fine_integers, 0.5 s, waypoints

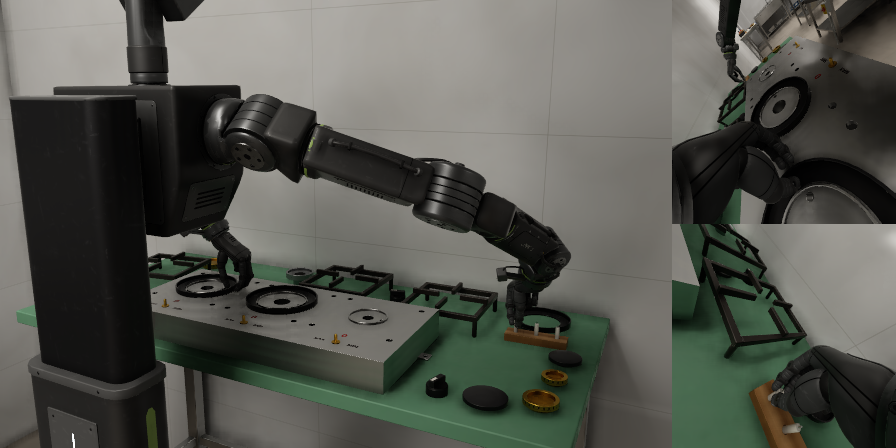R 485 -537 39, 0 0 -100, 87 50 0, 0, tips 13 34 105, 20 47 105, 5 45 105, -8 34 52, -18 33 47. L 328 61 75, -1 7 -100, -17 98 7, 16, tips 13 -25 104, 20 -54 105, 6 -54 105, -8 -34 55, -18 -33 50. Base. Camera -738 -784 521, 86 47 -22, 48 -88 -1
48486,-53720,3899,15701,27196,-1,0,1269,3380,10455,2025,4679,10518,475,4516,10505,-830,3415,5198,-1757,3278,4741,32804,6128,7453,2736,-31203,-1152,1642,1299,-2483,10410,1989,-5380,10529,554,-5392,10464,-815,-3380,5541,-1771,-3275,4996,0,0,0

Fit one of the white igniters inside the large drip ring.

48499,-53729,5170,15702,27198,1,0,1297,3872,10327,1995,4422,10439,465,4293,10412,-838,3452,5160,-1740,3326,4686,33633,6029,9204,3157,-31227,-1024,3589,1299,-1283,10410,1989,-6580,10529,554,-6592,10464,-824,-3385,5461,-1753,-3275,5011,2,0,1
